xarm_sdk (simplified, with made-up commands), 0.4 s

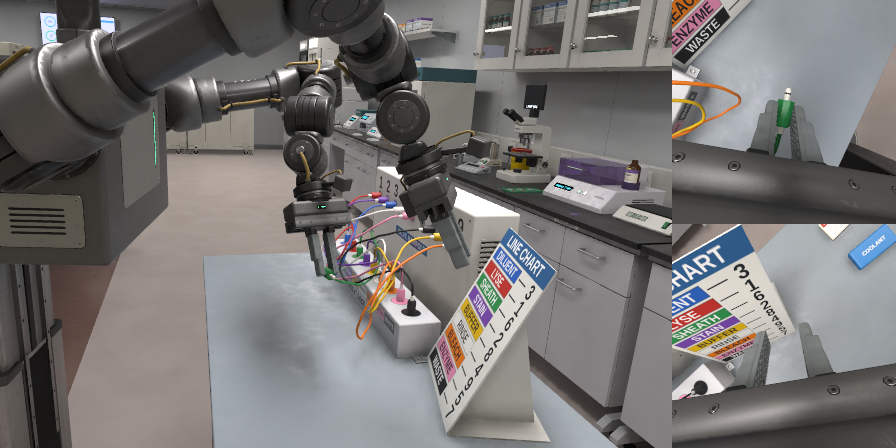R 614 -174 292, 44 -16 -88, -34 -94 0, 32. L 439 16 200, 19 -43 -88, -91 -41 0, 15. Base. Camera 374 -883 519, 8 96 -25, 100 -7 5
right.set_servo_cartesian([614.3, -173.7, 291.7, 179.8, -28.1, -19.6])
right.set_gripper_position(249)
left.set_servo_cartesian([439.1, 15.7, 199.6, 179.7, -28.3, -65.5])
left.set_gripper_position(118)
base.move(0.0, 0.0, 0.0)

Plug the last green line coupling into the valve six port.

right.set_servo_cartesian([614.3, -173.2, 291.7, 179.7, -28.2, -19.6])
left.set_servo_cartesian([464.3, 54.9, 275.9, 179.9, -27.9, -52.7])
left.set_gripper_position(2)
base.move(-0.1, 0.0, 0.0)
